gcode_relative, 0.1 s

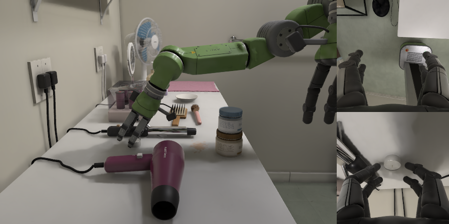R 747 -125 30, 49 -7 -87, 13 99 0, 52, tips 18 -34 147, 18 34 147, -18 33 147, -18 -33 147. L 350 245 196, 0 14 -99, 0 -99 -14, 126, tips 18 74 147, 18 -74 147, -18 -74 147, -18 74 147. Camera 589 659 337, 5 -96 -28, -100 -5 -1

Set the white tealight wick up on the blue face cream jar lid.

T1 G91 G1 X0.4 Y-0.5 Z-0.9 A0.0 B0.0 C0.0 S42.0
T1 M100 (thumb) 0.0 3.6 -1.3
T1 M100 (index) 0.0 -6.0 -1.3
T1 M100 (middle) 0.0 -6.8 -1.3
T1 M100 (ring) 0.0 6.4 -1.3
